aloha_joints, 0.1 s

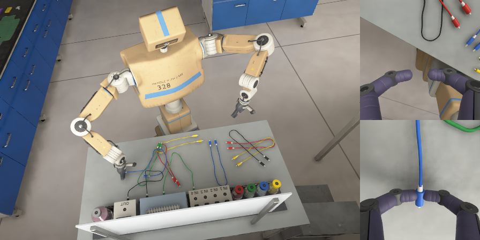R joints 75 65 -112 97 -61 -15 146, 284 -479 15, -6 -12 -99, 91 -42 0, 6, tips 0 -12 128, 0 11 129. L joints 113 39 -127 111 -64 16 -98, 337 293 172, -13 -3 -99, 24 -97 0, 21, tips 0 19 130, 0 -19 131. Torso joints 572. Base. Camera 935 -284 1312, -53 18 -83, 44 89 -9
[1.966, 0.681, -2.214, 1.933, -1.121, 0.276, -1.715, 0.17, 0.000, 0.019, 0.130, 0.000, -0.019, 0.131, 1.316, 1.126, -1.961, 1.686, -1.066, -0.258, 2.550, 0.05, 0.000, -0.012, 0.128, 0.000, 0.011, 0.129, 0.572, 0.000, 0.000, 0.000]

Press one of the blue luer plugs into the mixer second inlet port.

[1.967, 0.681, -2.214, 1.934, -1.121, 0.277, -1.714, 0.17, 0.000, 0.020, 0.130, 0.000, -0.019, 0.131, 1.420, 1.198, -1.923, 1.661, -1.168, -0.044, 2.553, 0.00, 0.000, 0.006, 0.116, 0.000, -0.017, 0.107, 0.571, 0.000, 0.000, 0.000]
